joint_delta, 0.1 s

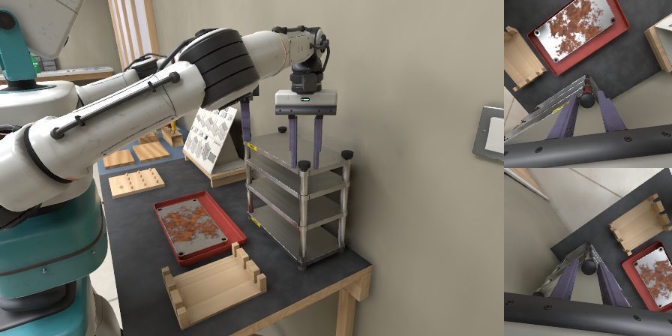R joints 113 13 -110 53 116 -93 167, 587 -135 315, 0 0 -100, -76 65 0, 39. L joints 104 22 -90 60 99 -101 -164, 578 167 312, 0 0 -100, 39 92 0, 39. Torso joints 385. Base. Camera 192 -678 582, 39 84 -38, 89 -44 -5

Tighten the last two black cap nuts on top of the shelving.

R499500500501500501501500 L500499500499500500500500 B500500500
